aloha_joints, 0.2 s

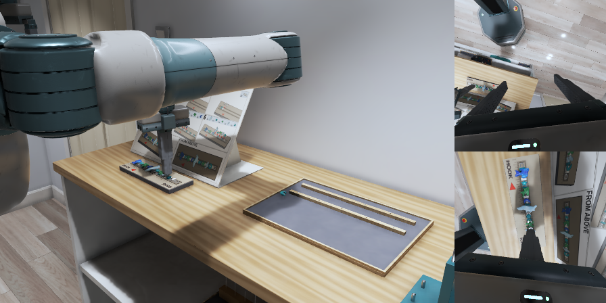R joints 89 28 -99 104 -93 81 27, 578 -99 45, 0 0 -100, 76 -65 0, 0. L joints 114 54 -90 115 -68 101 -116, 502 286 303, 0 0 -100, 0 100 0, 128. Torso joints 706. Base. Camera -302 -592 456, 88 32 -34, 34 -94 -1
[1.998, 0.938, -1.576, 2.013, -1.195, 1.765, -2.031, 1.00, 1.557, 0.496, -1.729, 1.821, -1.629, 1.414, 0.468, 0.00, 0.706, 0.000, 0.000, 0.000]

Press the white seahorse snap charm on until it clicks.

[1.998, 0.938, -1.576, 2.013, -1.195, 1.765, -2.031, 1.00, 1.556, 0.495, -1.730, 1.821, -1.630, 1.413, 0.468, 0.00, 0.706, 0.000, 0.000, 0.000]
